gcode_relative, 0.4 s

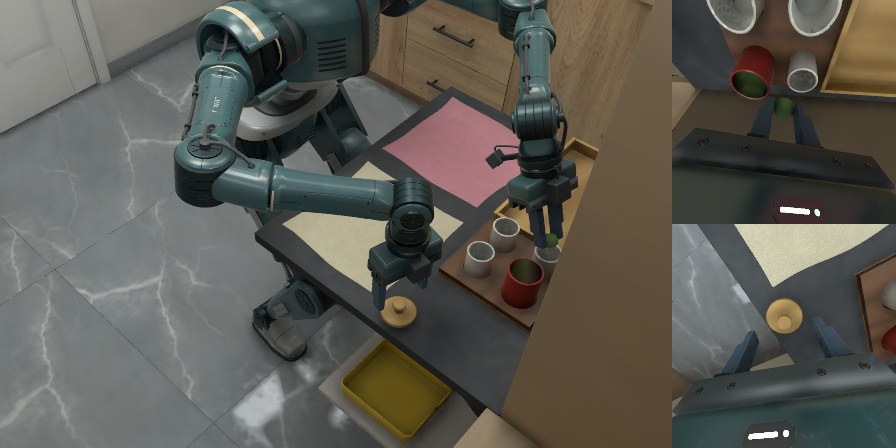R 494 -284 71, 0 -1 -100, 27 96 -1, 76. L 623 -57 122, 40 -10 -91, 21 98 -1, 28. Base. Camera 889 -865 1001, -46 49 -74, 73 68 0

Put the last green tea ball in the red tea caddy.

T2 G91 G1 X0.0 Y-49.2 Z-15.3 A-0.5 B-4.8 C-2.6 S24.3
